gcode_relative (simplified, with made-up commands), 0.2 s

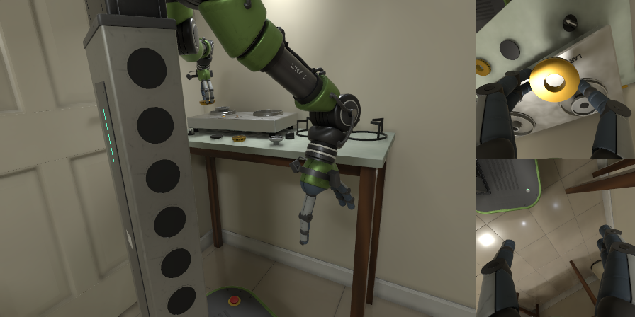R 193 -238 751, 25 0 -97, 97 0 25, 126, tips 0 -75 146, 12 74 147, -12 74 147. L 345 584 984, 4 -1 -100, 22 97 0, 68, tips 0 42 145, 12 -43 147, -12 -43 147. Base. Camera -250 -578 1056, 52 81 -28, 83 -56 -6

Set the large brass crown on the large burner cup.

T2 G91 G1 X40.3 Y22.0 Z-5.8 A-0.2 B-0.8 C0.1 S53.2
